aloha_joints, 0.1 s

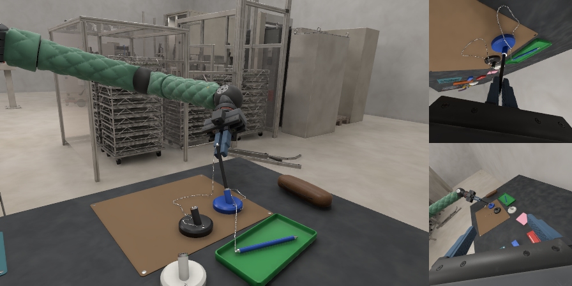R joints 13 70 2 129 -92 48 8, 675 -364 312, 67 62 -42, 59 -78 -20, 110. L joints 71 42 -75 80 -54 53 88, 932 139 120, 12 -84 -52, 91 -12 41, 8. Torso joints 632. Camera 1083 -494 333, -25 93 -28, 96 27 4
[1.237, 0.740, -1.309, 1.401, -0.950, 0.921, 1.530, 0.07, 0.220, 1.218, 0.032, 2.244, -1.614, 0.843, 0.142, 1.00, 0.632]

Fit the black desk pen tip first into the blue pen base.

[1.234, 0.735, -1.309, 1.393, -0.950, 0.920, 1.525, 0.00, 0.220, 1.218, 0.032, 2.244, -1.614, 0.843, 0.142, 1.00, 0.632]
